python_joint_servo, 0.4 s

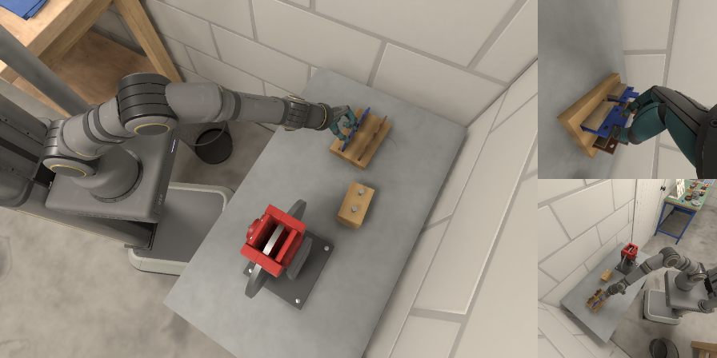R joints -5 52 17 83 38 -7 -105, 656 188 78, 57 -30 -77, 47 88 0, 17, tips 12 18 105, 13 60 106, 5 36 62. Torso joints 515. Base. Camera 554 -234 846, -12 33 -94, 99 12 -9
arm.servo_j([-0.096, 0.900, 0.305, 1.450, 0.659, -0.124, -1.839])
arm.gripper.move(0.017)
arm.move_thumb(0.012, 0.018, 0.105)
arm.move_index(0.013, 0.060, 0.106)
arm.move_middle(0.005, 0.036, 0.062)
torso.move(0.515)
base.move(0.000, 0.000, 0.000)

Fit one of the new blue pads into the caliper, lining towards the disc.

arm.gripper.move(0.005)
arm.move_thumb(0.012, 0.027, 0.105)
arm.move_index(0.013, 0.050, 0.106)
